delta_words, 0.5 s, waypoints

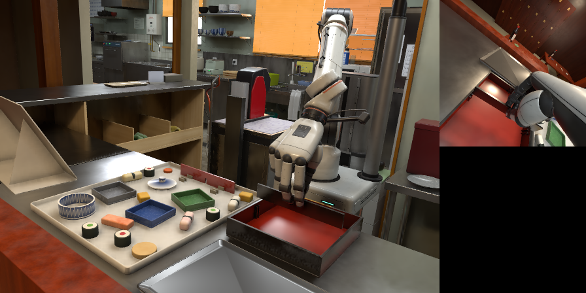R 213 371 844, 0 100 1, -64 1 -77, 0, tips 21 57 177, 33 77 178, 9 77 177, -14 60 80, -31 59 72. Base. Camera 1407, 1 28 96, 100 -5 0

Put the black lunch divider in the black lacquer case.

R right 3 down 5 away 1 tipleft 1t503525490i497487495m499489494r500500500l501500500
